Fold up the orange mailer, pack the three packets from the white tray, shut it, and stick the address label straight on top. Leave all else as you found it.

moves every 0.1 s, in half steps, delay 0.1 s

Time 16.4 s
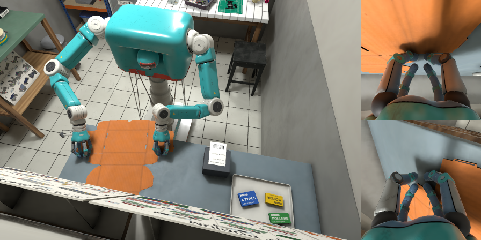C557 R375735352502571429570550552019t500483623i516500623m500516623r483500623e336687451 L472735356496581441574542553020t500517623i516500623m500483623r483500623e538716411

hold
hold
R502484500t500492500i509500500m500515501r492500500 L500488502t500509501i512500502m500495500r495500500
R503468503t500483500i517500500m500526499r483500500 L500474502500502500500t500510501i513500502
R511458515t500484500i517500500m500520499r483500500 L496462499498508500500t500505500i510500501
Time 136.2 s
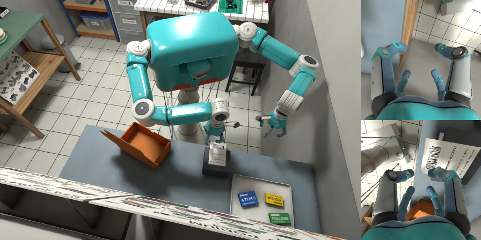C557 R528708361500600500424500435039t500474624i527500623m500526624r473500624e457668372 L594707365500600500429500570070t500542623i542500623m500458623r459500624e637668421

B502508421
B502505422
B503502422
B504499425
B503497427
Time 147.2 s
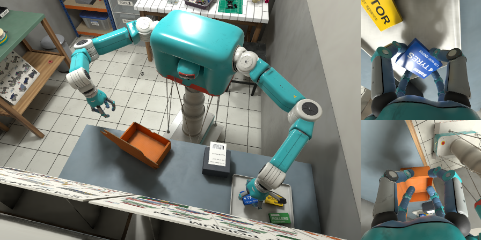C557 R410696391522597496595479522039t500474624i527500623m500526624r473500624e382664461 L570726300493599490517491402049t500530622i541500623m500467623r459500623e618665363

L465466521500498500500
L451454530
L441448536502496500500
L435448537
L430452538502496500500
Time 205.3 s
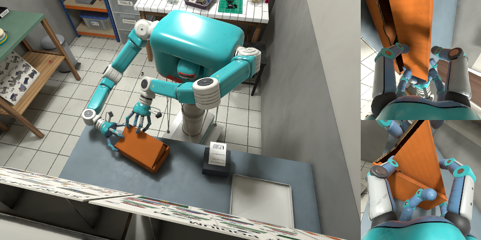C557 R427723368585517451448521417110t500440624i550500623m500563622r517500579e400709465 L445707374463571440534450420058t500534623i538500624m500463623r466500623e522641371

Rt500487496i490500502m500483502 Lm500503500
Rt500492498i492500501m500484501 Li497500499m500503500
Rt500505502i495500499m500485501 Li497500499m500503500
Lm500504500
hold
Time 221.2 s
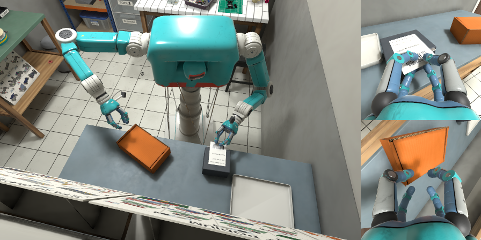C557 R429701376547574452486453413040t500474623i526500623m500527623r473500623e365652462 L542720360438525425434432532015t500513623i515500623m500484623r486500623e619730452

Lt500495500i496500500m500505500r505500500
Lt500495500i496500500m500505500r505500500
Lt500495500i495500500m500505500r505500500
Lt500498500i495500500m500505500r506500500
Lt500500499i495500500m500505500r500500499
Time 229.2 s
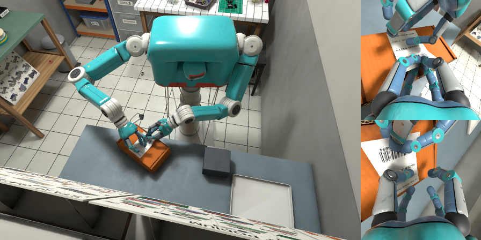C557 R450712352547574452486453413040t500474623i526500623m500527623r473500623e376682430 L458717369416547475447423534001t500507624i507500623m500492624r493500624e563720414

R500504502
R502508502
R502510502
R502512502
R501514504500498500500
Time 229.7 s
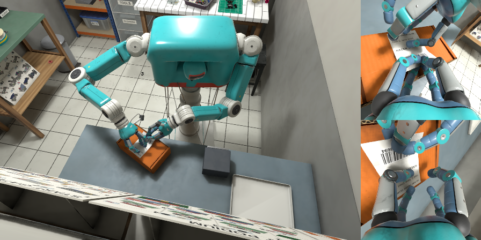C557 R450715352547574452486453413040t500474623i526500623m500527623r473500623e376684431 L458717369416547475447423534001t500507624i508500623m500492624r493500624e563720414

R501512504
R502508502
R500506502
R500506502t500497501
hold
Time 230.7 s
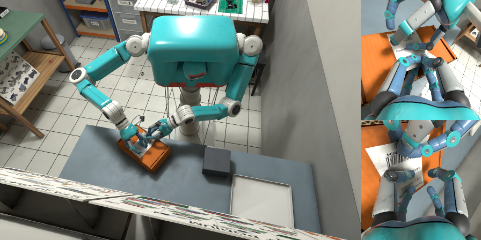C557 R450717353548574453487453413038t500476622i526500623m500527623r475500623e376685431 L458717369416547474447423534002t500507624i508500623m500491624r493500624e563720414

Rt500493502 Lt500503500i503500500m500497500r497500500
Lt500503500i504500500m500496500r495500500
Rt500493502r496500501 Lt500508499i508500499m500492499r490500499
Rt500492502 Lt500515500i515500500m500485499r480500499
Lt500515499i515500500m500485499r476500498
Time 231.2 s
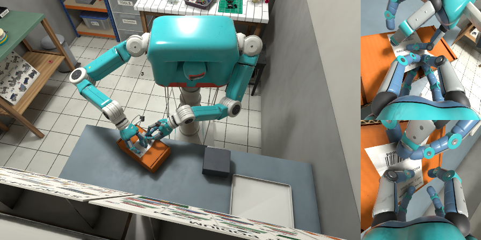C557 R450717353548574453487453413039t500474623i526500623m500527623r474500623e376685431 L458717369416547474446423534014t500513624i513500623m500486624r489500623e563720414

Rr496500501 Lm500486500r476500498
Rr497500501 Lm500487500r484500499
R498506500500500502500 Lm500488500r499500501
Rt500494502 Lm500488501r505500502
Lm500487501r507500502
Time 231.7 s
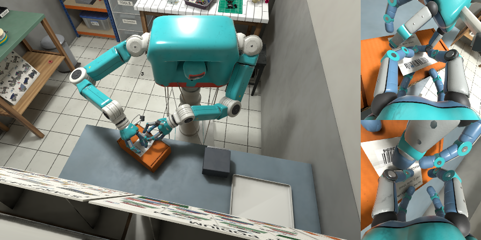C557 R450717353548574453487453413040t500473623i526500623m500527623r473500623e376685431 L458715370415546475447423535036t500526623i526500623m500477622r467500622e562719413

Lm500487502
Rr497500501 Lm500487502
Lm500486502
L508510500
L509510504m500486503
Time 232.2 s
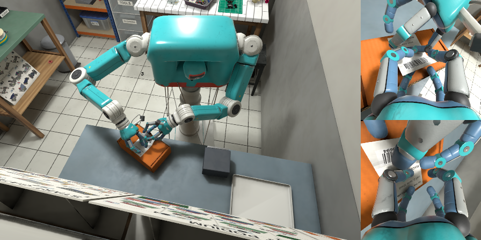C557 R450717353548574452487453413040t500473623i526500623m500527623r473500623e376685431 L458715370415546475447422535037t500527623i527500623m500475622r473500623e562720414

L512510509m500486503
L515510514m500486503
Rt500494502 L522508513
L529504508
L539498500
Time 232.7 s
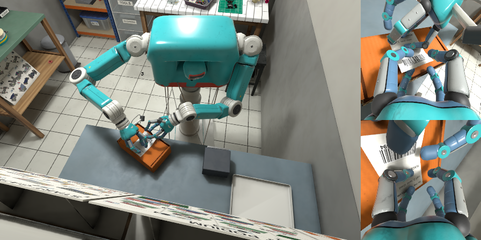C557 R450717353548574453487453413041t500473623i526500623m500527623r473500623e376685431 L461714373415546475447423536041t500527623i527500623m500472624r473500623e565722415

L549488490
R500502500 L556476479
R500494502 L558470467500500500500m500503499
R505484507t500495502 L559466455m500510499e544482468
R513476515r499500500 L560464448m500511498
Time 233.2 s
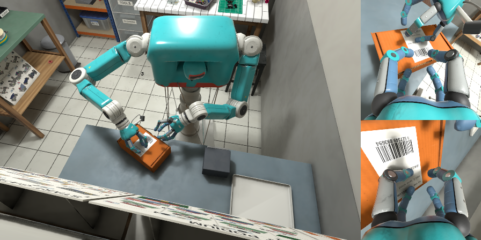C557 R450716353547574453487453413044t500470624i526500623m500527623r472500624e376684431 L475710367416547475447423535049t500527623i527500623m500464625r473500623e575721411

R519478525t500503499r502500499 L556466447
R520488531t500505498 L547472453m500504499
R520498529t500505498 L529480469
R516508522 L513490488
R511514515
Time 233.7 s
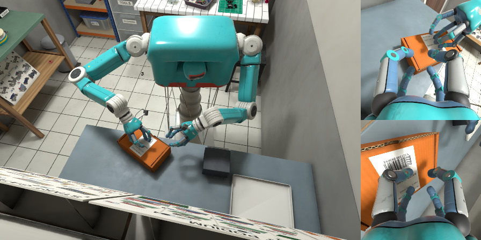C557 R455713360547574452487453413041t500472623i526500623m500527623r473500623e375684432 L487703356416547475447423535040t500527623i527500623m500473623r473500623e582716405

R505516507
R502516502
R500512502
R500506502
hold
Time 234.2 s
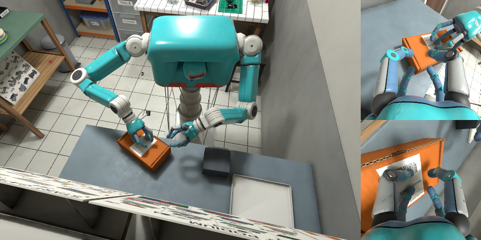C557 R456717361547574452487452413040t500474623i526500623m500527623r474500623e376686433 L487703356416547475446423535040t500527623i527500623m500473623r473500623e582716405

hold
Rr498500501
L500498500
hold
Rt500498501r497500502
R500496502
R500486502
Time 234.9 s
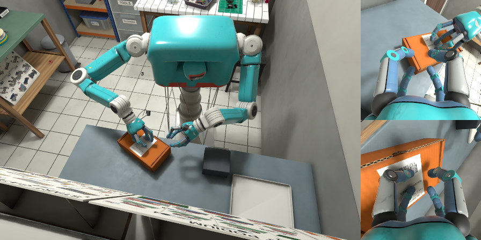C557 R456717361547574453487453413040t500473623i526500623m500527623r474500624e376686433 L487703355416547475446423534040t500527623i527500623m500473623r473500623e582716405

R495472505r497500501
R487458514r499500500
R472454527t500501500r501500499
R456454544
R444454553
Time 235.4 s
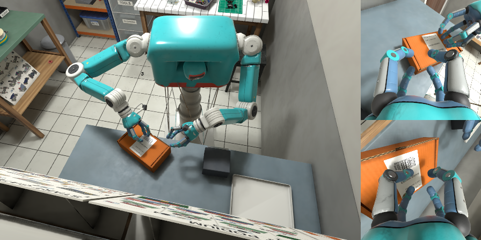C557 R450707366547574452487453413040t500473624i526500623m500527623r473500623e370677439 L487703355416547475447423534040t500527623i527500623m500473623r473500623e582716405

R438454558
R444460553e477388587 Le502500500
R456468544
R469476530
R484486515
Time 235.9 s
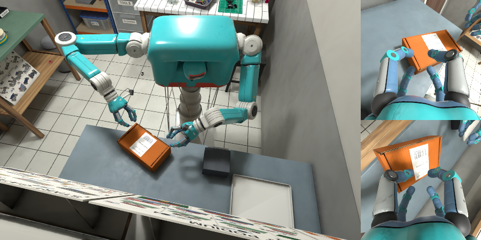C557 R436698379547574452487452413040t500474624i526500623m500527623r473500623e366648460 L487703356416547475447423535040t500527623i527500623m500473623r473500623e582716405

hold
hold
hold
hold
hold
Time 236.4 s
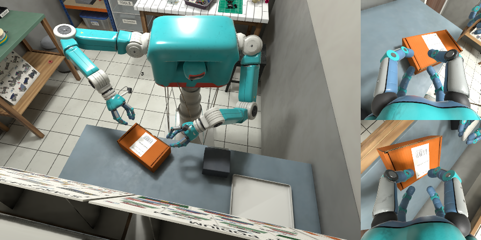C557 R436698379547574452487452413040t500474624i526500623m500527623r473500623e366646461 L487703355416547475446423535040t500527623i527500623m500473623r473500623e582716405

hold
hold
hold
hold
hold
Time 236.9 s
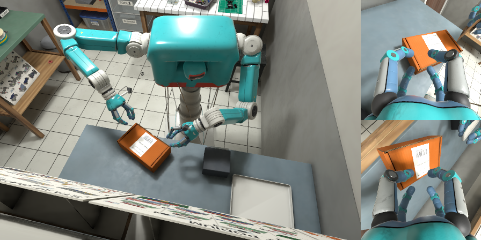C557 R436698379547574452487452413040t500474624i526500623m500527623r473500623e366646461 L487703355416547475446423535040t500527623i527500623m500473623r473500623e582716405

hold
hold
hold
hold
hold
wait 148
done
